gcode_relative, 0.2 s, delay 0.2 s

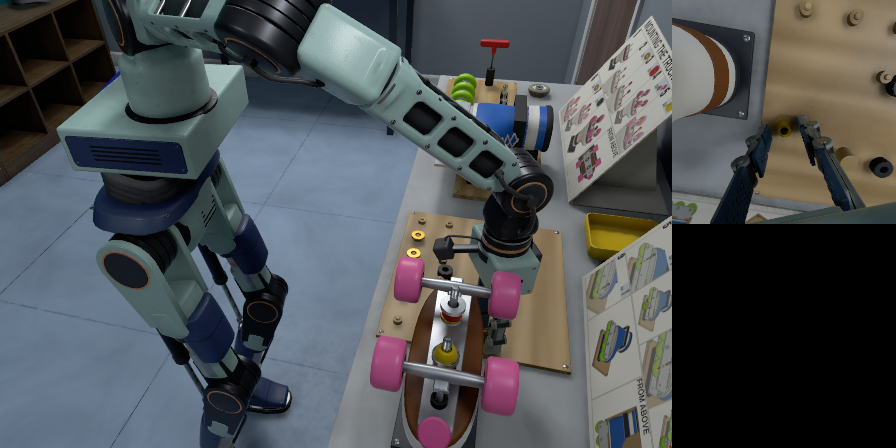R 570 -172 23, 0 0 -100, -33 95 0, 40. Base. Camera 462 -741 684, -17 76 -63, 98 18 -4

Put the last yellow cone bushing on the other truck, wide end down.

G91 G1 X0.0 Y0.0 Z0.0 A0.0 B0.0 C0.0 S0.8
